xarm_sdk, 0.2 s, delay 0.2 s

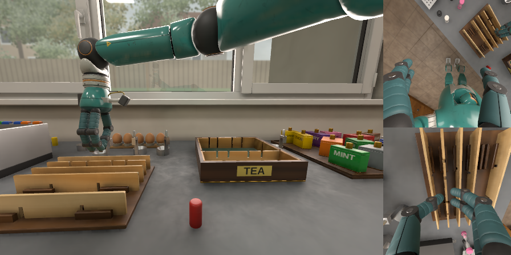R 597 -161 98, -7 6 -100, -72 69 9, 12, tips 0 -15 145, 12 14 146, -12 14 147. L 485 145 416, 0 0 -100, 0 -100 0, 126, tips 0 75 145, 12 -74 147, -12 -74 147. Base. Head -46 9. Camera 164 -67 203, 69 -71 -16, -72 -70 0
right.set_servo_cartesian([597.0, -160.8, 97.6, 174.8, 0.0, -133.5])
right.set_gripper_position(83)
right.move_thumb(0.0, -15.1, 145.0)
right.move_index(11.5, 14.4, 146.4)
right.move_middle(-11.5, 14.1, 146.8)
left.set_servo_cartesian([485.2, 144.8, 415.9, -180.0, 0.1, 0.1])
left.set_gripper_position(850)
left.move_thumb(0.0, 75.1, 145.4)
left.move_index(11.5, -74.1, 146.5)
left.move_middle(-11.5, -74.1, 146.5)
base.move(0.0, 0.0, 0.0)
head.move(-45.9, 9.2)

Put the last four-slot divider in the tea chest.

right.set_servo_cartesian([603.7, -154.4, 60.7, 174.9, 0.0, -133.5])
right.set_gripper_position(73)
right.move_thumb(0.0, -13.7, 145.5)
right.move_index(11.5, 12.5, 146.8)
right.move_middle(-11.5, 11.5, 146.8)
left.set_servo_cartesian([485.6, 144.9, 415.6, -180.0, 0.1, 0.1])
